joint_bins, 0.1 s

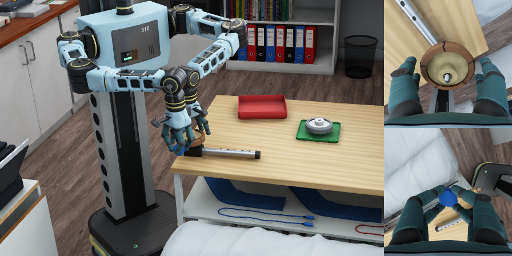R joints 88 23 -86 63 87 -92 -147, 589 -149 926, 0 0 -100, -99 -11 0, 9, tips 19 -12 130, 19 13 130, -19 13 130, -19 -13 130. L joints 90 15 -101 92 -91 79 -9, 440 -5 855, 0 0 -100, 8 -100 0, 112, tips 19 66 131, 19 -66 132, -19 -66 131, -19 66 131. Torso joints 655. Base. Camera 1891 -964 1769, -74 49 -45, 58 81 -6

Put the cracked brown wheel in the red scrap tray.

128 128 128 128 128 128 128 0 128 128 128 128 128 128 128 128 128 128 128 128 128 128 128 128 128 128 128 236 128 123 128 128 133 128 128 133 128 128 123 128 128 128 128 128
